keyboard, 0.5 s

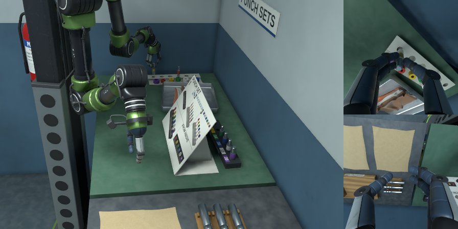R -78 660 842, 0 100 0, -29 0 96, 34, tips 0 -26 146, 12 25 147, -12 25 147. L -74 883 2022, 0 100 0, 73 0 68, 7, tips 0 13 145, 12 -11 146, -12 -11 147. Base. Camera 1798, 2 52 85, 100 -4 0

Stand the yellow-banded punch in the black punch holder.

L> d1 r7 s1 x7
